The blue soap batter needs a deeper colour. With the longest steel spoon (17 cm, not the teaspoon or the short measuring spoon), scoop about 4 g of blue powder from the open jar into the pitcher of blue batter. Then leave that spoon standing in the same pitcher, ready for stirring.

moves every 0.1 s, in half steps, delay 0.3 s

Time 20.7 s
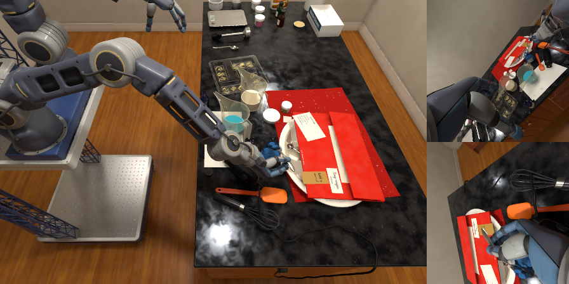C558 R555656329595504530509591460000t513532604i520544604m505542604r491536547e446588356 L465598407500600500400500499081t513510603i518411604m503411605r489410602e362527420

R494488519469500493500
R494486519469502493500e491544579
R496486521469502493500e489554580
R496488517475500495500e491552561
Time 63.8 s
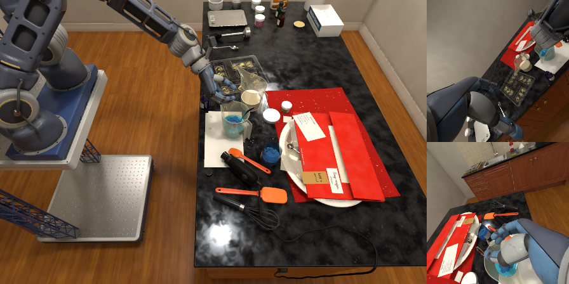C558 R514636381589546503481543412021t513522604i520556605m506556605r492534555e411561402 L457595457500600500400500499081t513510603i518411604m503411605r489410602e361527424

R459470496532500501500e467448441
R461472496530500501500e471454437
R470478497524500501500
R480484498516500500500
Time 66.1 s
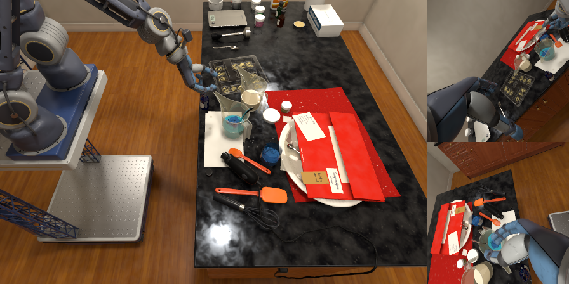C558 R500624381589541520481573434021t513522604i520556605m506556605r492534555e397540381 L457595457500600500400500499081t513510603i518411604m503411605r489410602e361527424

done
